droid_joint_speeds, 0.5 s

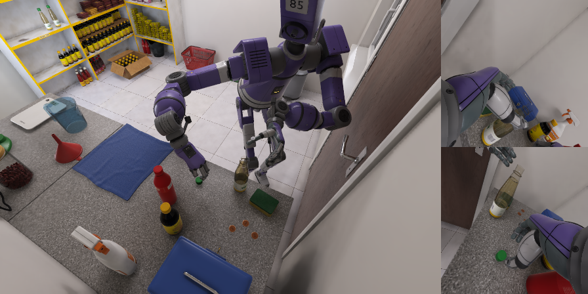R joints -19 71 57 95 102 -71 -42, 383 -509 954, 0 0 -100, 87 50 0, 45, tips 15 17 124, 24 77 125, 6 77 125, -10 40 66. L joints 85 -5 -83 107 -18 -74 155, 440 -293 1063, 31 -94 -14, -95 -31 0, 82, tips 15 2 124, 21 -95 126, 4 -95 125, -12 -96 122. Torso joints 409. Camera 841 -563 1632, -62 20 -76, 30 95 0

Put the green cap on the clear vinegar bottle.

[0.00, -0.02, -0.25, -0.04, 0.02, 0.24, -0.12, 0.59, 0.000, 0.000, 0.001, 0.000, -0.003, 0.001, 0.000, -0.003, 0.001, 0.000, 0.000, -0.001, -0.05, -0.09, -0.13, -0.51, -0.13, 0.59, 0.22, 0.28, 0.001, -0.017, 0.000, 0.000, 0.008, 0.000, 0.000, 0.008, 0.000, 0.000, 0.005, 0.000, 0.000]
